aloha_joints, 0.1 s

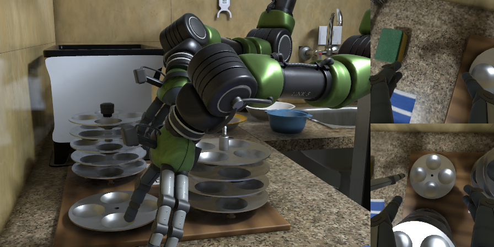R joints -33 24 78 30 -63 104, 615 157 981, 42 8 -90, 9 -99 -5, 121, tips 0 -70 145, 12 69 146, -12 69 147. L joints 16 19 76 37 -80 70, 666 334 917, 41 18 -90, 15 -98 -13, 120, tips 0 69 145, 12 -68 147, -12 -68 147. Torso joints 735. Camera 769 871 1188, -28 -93 -22, -96 29 0
[0.286, 0.331, 1.332, 0.641, -1.389, 1.214, 0.95, 0.000, 0.069, 0.145, 0.012, -0.068, 0.147, -0.012, -0.068, 0.147, -0.573, 0.417, 1.355, 0.531, -1.096, 1.817, 0.96, 0.000, -0.070, 0.145, 0.012, 0.069, 0.146, -0.012, 0.069, 0.147, 0.735]

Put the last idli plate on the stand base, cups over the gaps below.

[0.287, 0.331, 1.332, 0.641, -1.390, 1.213, 0.96, 0.000, 0.069, 0.145, 0.012, -0.068, 0.147, -0.012, -0.068, 0.147, -0.497, 0.473, 1.143, 0.671, -0.913, 1.574, 0.97, 0.000, -0.071, 0.145, 0.012, 0.070, 0.146, -0.012, 0.069, 0.146, 0.735]
